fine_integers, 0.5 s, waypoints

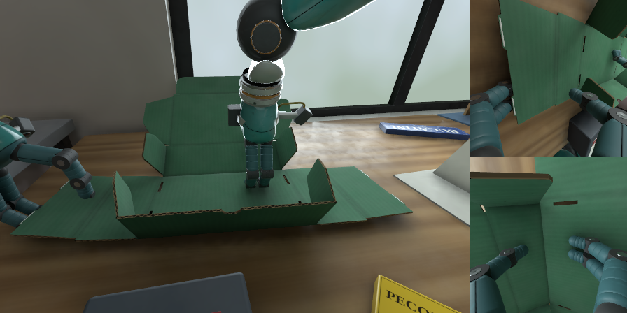R 545 -88 24, 24 -1 -97, -97 4 -25, 60, tips 0 -39 138, 12 38 139, -12 38 139. L 456 194 34, -2 -55 -83, -3 -83 55, 60, tips 0 39 138, 12 -38 139, -12 -38 139. Base. Head -7 29. Camera 197 -11 246, 86 -11 -49, -13 -99 0
54450,-8815,2415,-20477,21353,-2656,5973,0,-3923,13785,1152,3760,13872,-1152,3759,13876,45598,19424,3446,25532,-483,-88,6026,0,3932,13760,1152,-3809,13900,-1151,-3801,13890,0,0,0,-1255,5131

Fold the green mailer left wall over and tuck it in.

53536,-8682,1413,-19862,20697,-3635,6076,0,-3914,13744,1151,3894,13836,-1151,3827,13867,47107,18272,8323,26079,-1030,1730,6005,0,3922,13764,1152,-3801,13904,-1152,-3862,13890,1,-3,0,-1257,5124
